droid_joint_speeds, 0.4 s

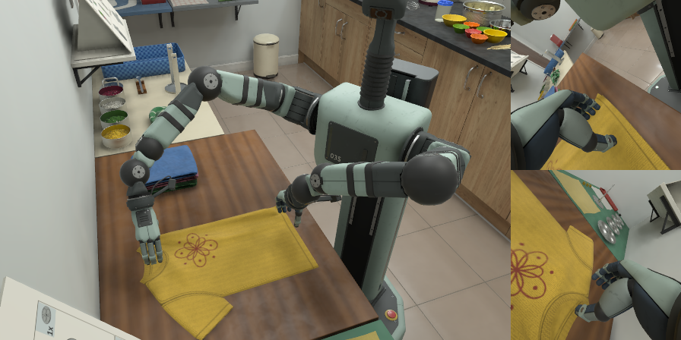R joints 121 29 17 71 -10 -42 -72, 610 -239 77, 0 0 -100, 49 87 0, 49, tips 12 8 104, 18 71 105, 3 70 105, -11 71 102. L joints 119 14 63 122 21 -20 -92, 282 -64 74, -1 1 -100, 48 88 0, 50, tips 12 -8 104, 18 -71 106, 3 -70 105, -11 -71 102. Torso joints 647. Base. Camera 938 401 835, -59 -54 -60, -67 74 0

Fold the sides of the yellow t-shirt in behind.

[-0.22, -0.17, 0.14, -0.20, -0.02, 0.03, 0.08, 0.38, 0.000, 0.000, 0.000, 0.000, 0.000, 0.000, 0.000, 0.000, 0.000, 0.000, 0.000, 0.000, -0.07, 0.22, -0.15, 0.01, 0.04, -0.06, -0.28, 0.38, 0.000, 0.000, 0.000, 0.000, 0.000, 0.000, 0.000, 0.000, 0.000, 0.000, 0.000, 0.000, 0.002, 0.000, 0.000, 0.000]
